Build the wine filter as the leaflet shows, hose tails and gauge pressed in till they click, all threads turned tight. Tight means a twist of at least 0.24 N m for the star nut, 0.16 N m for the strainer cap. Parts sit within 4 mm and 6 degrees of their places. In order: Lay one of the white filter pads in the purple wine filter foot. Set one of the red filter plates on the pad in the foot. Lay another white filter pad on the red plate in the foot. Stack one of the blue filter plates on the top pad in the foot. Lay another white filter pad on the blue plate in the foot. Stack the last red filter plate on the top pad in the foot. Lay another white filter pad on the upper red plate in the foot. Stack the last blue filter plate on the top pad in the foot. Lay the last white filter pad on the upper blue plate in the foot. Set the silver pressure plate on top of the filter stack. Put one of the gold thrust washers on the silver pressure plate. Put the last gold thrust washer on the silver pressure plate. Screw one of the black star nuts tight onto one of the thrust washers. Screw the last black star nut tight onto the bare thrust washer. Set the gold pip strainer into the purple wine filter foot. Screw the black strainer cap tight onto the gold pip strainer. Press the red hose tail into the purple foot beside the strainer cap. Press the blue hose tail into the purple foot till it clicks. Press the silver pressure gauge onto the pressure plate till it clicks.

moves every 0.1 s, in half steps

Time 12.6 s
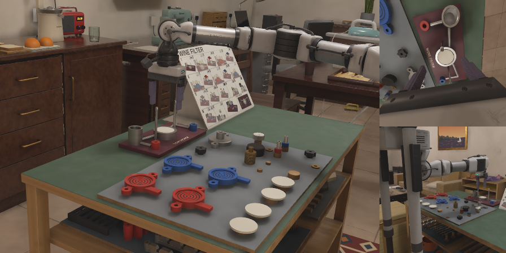C518 R488593587500600500413500550089e579541591

R487458393500492500500
R483498375500490500500
R483520373500488500500
R484532370500490500500e463520460
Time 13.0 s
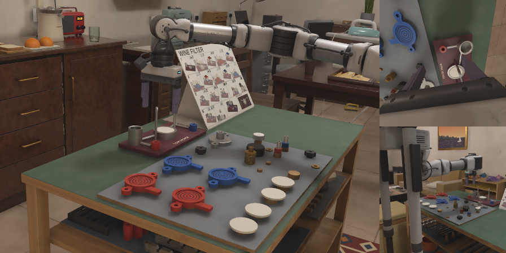C518 R485593563500600500410500544089e574539586

R484534370500490500500e459522453
R483532369500490500500e456520445
R482528371500490500500e456518439
R484532370500488500500e456518432
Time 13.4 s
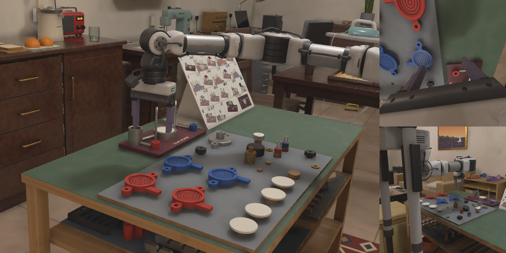C518 R482599537500600500407500537089e566543575

R482532371500488500500
R482532371498490501500
R483530375498490501500
R486530391500492500500
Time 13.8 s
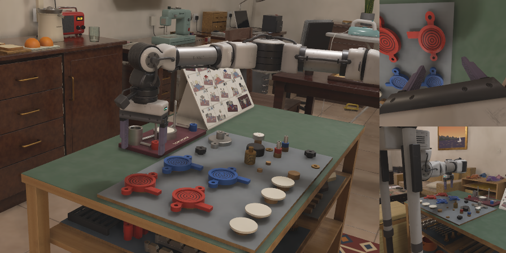C518 R478605512500600500405500530089e557546559

R488530409500492500500
R492530444
R497530472
R498524494
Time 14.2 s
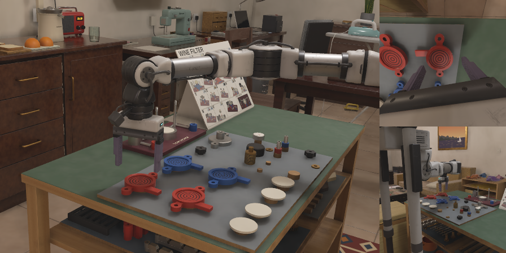C518 R477611501501600500404500528089e554549549

R499514498
hold
R500502500
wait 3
R506506498500498500500
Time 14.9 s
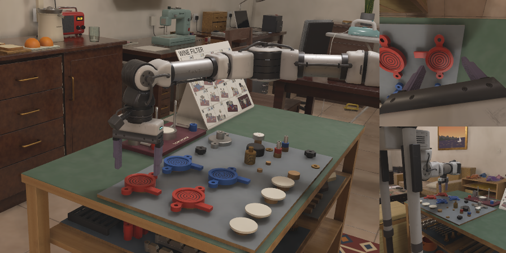C518 R477613501500600500404500528089e554550549

R509514497
R509528497500498500500
R509536497500498500500
R506536498500498500500
